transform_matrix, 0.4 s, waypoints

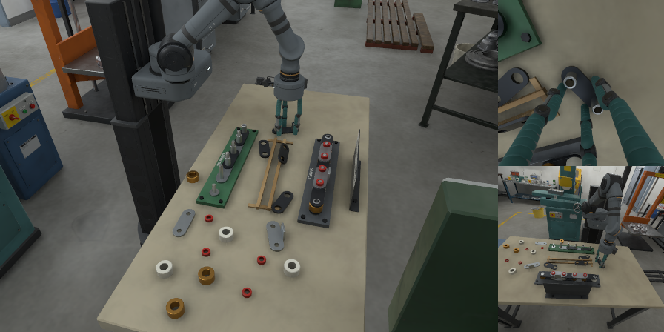R 489 -12 864, 0 0 -100, -38 92 0, 52. Base. Camera 652 -1127 1581, -21 76 -62, 97 26 -1
matrix: -0.924 -0.383 0.003 0.489 -0.383 0.924 -0.001 -0.012 -0.002 -0.002 -1.000 0.864; gripper: 0.052
base: 0.000 0.000 0.000

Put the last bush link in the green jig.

matrix: -0.967 -0.254 -0.005 0.475 -0.254 0.967 0.004 -0.045 0.004 0.006 -1.000 0.916; gripper: 0.044
